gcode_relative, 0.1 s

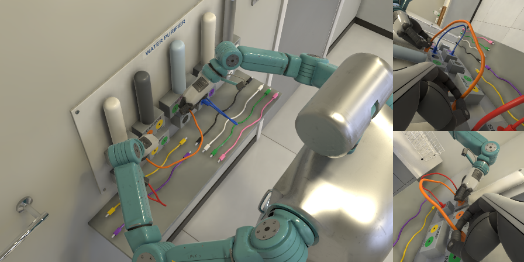R 501 -58 1179, 28 18 -94, 11 97 21, 0, tips 18 36 106, 19 51 108, 7 45 63. L 527 129 1132, 37 0 -93, 1 100 0, 0, tips 19 -36 106, 19 -51 108, 6 -45 62. Base. Camera -44 611 2273, 35 -47 -81, -80 -61 0

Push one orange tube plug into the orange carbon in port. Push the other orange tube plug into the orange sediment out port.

G4 P0
